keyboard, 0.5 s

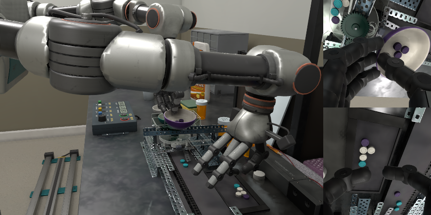R 167 322 506, -14 99 -2, -86 -14 -49, 12, tips 0 -16 129, 23 102 129, 0 14 130, -23 102 129. L 29 236 698, 10 98 -18, 45 -21 -87, 0, tips 0 9 144, 23 -1 144, 0 -7 147, -23 -1 145. Camera 381, 0 32 95, 100 0 0

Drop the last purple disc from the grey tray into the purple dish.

R> d12 f14 s11 k2 l1
